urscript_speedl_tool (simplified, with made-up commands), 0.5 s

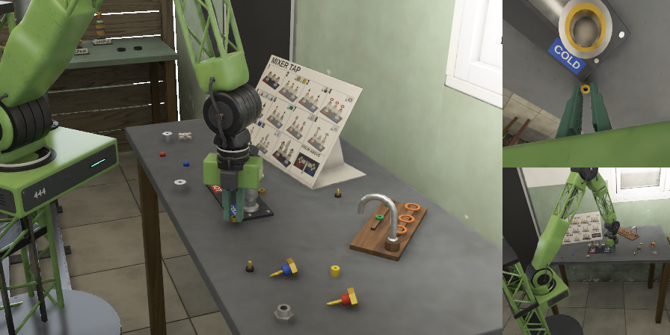R -34 605 1108, 0 100 -1, 98 0 -21, 14. Base. Camera 616, 0 40 92, 100 0 0

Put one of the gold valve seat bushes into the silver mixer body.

speedl(in_tool([0.060, 0.016, -0.118, -0.09, -0.01, 0.47]), a=5)
rq_move(233)
set_base([0.000, 0.000, 0.000])
